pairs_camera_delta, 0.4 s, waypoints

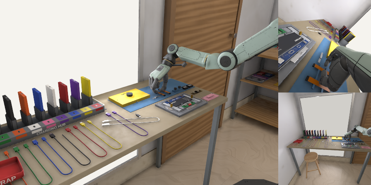R 115 0 1460, -4 93 37, -77 20 -60, 6, tips 22 38 129, 24 74 131, 8 52 89, -13 48 80. Base. Camera 1388, 1 -92 -39

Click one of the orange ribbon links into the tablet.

position x=-1 y=+3 z=+2 rotation rx=+0.1 ry=+0.1 rz=+0.0 grip=+1 thumb thumb_x=+0 thumb_y=+1 thumb_z=+0 index index_x=+0 index_y=+0 index_z=+0 middle middle_x=+0 middle_y=+0 middle_z=+0 ring ring_x=+0 ring_y=+0 ring_z=-1 | base forward=+0 left=+0 turn_left=+0.0
